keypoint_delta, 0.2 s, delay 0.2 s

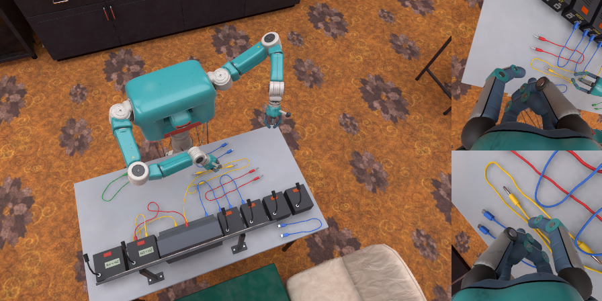R -27 1560 723, 48 87 13, -84 49 -23, 0, tips 0 18 96, 12 0 123, 0 -16 68, -12 0 123. L 258 1367 863, 1 91 -42, 0 -42 -91, 0, tips 0 -18 96, 12 0 123, 0 16 68, -12 0 123. Base. Camera 1659, 1 88 47, 100 -1 0

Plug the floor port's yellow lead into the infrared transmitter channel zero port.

R523538518499500502499500501t500506490i500500500m500500507r500500500 L500499500t500494489i500500500m500500507r500500500 B500500500
